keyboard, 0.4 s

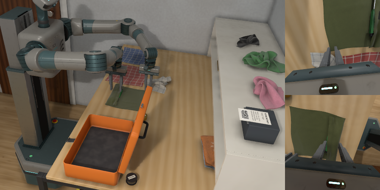R -107 1011 1508, 1 100 0, -98 1 18, 52. L 101 1035 1570, 0 100 -1, -98 0 18, 17. Base. Camera 1068, 4 57 82, 100 -6 0

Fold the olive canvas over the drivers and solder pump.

R> d1 r7 j1
